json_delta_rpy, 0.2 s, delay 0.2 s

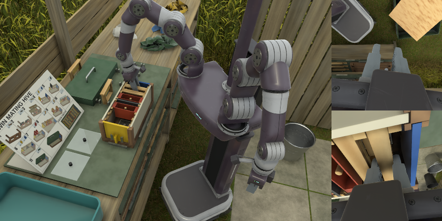R 295 -340 151, -20 17 -97, -65 -76 0, 23. L 139 437 270, -1 1 -100, 78 63 0, 24. Base. Camera 639 719 1151, -31 -61 -73, -91 42 3

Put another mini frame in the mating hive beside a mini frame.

{"right": {"grip": 0.40}}
